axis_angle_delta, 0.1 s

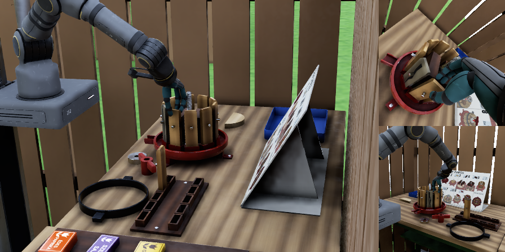R 520 -54 168, 0 -1 -100, 31 95 -1, 27, tips 13 20 104, 20 60 105, 6 60 105. Base. Camera 983 -1474 670, -27 90 -35, 96 27 -4

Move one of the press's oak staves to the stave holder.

position: 0.0 0.0 -1.6; rotation: -0.32 -0.93 0.17 0.1; gripper: 2.7; thumb: 0.0 0.0 0.0; index: 0.0 0.0 0.0; middle: 0.0 -0.1 0.0
base: 0.0 0.0 0.0
